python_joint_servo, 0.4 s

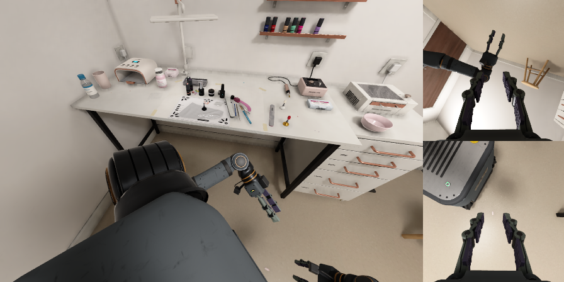R joints 2 1 83 23 -97 62, 383 -140 418, -20 37 -91, 88 47 0, 40. L joints -14 15 117 73 -83 -43, 376 64 622, 12 -87 -48, 82 36 -44, 40. Torso joints 459. Camera 95 66 1191, 37 56 -75, 83 -55 0
right.servo_j([0.034, 0.024, 1.443, 0.409, -1.687, 1.080])
right.gripper.move(0.040)
left.servo_j([-0.252, 0.257, 2.041, 1.281, -1.448, -0.742])
left.gripper.move(0.040)
torso.move(0.459)

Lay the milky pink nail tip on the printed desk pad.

right.servo_j([0.039, 0.022, 1.418, 0.407, -1.667, 1.072])
left.servo_j([-0.255, 0.249, 2.024, 1.275, -1.446, -0.761])
torso.move(0.419)
